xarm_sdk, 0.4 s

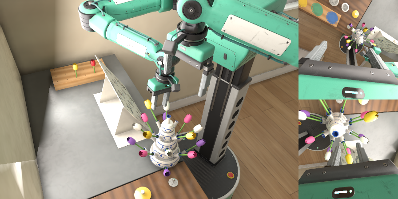R 433 -1 1123, 15 1 -99, 97 -19 14, 42. L 541 181 1419, 1 -1 -100, 0 -100 1, 110. Base. Camera 988 508 1862, -51 -52 -69, -73 69 2
right.set_servo_cartesian([433.3, -1.0, 1123.3, 171.8, -2.4, 79.0])
right.set_gripper_position(323)
left.set_servo_cartesian([540.9, 180.5, 1419.1, 179.6, -0.3, 0.0])
left.set_gripper_position(850)
base.move(0.0, 0.0, 0.0)

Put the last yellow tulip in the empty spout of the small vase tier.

right.set_servo_cartesian([452.5, -98.6, 1125.3, 174.2, -5.8, 82.1])
left.set_servo_cartesian([540.9, 179.6, 1419.2, 179.6, -0.4, 0.0])
base.move(-0.2, 0.1, 0.0)
